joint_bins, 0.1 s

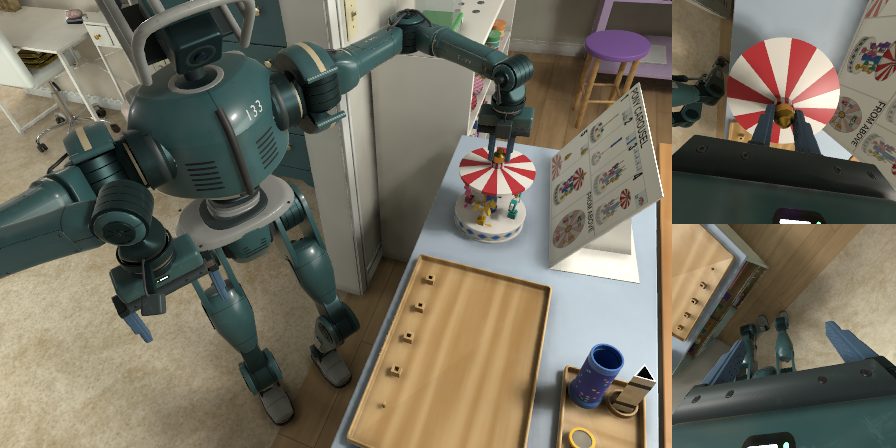R joints 116 53 -93 119 -67 99 -113, 365 -200 373, 0 0 -100, 0 -100 0, 110. L joints 97 109 -97 106 -92 89 -55, 269 564 218, 1 0 -100, 78 62 1, 26. Torso joints 425. Base. Camera 850 -165 940, -63 30 -72, 53 84 -11

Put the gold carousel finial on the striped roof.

128 128 128 128 128 128 128 255 125 128 131 128 129 128 86 1 128 128 128 128
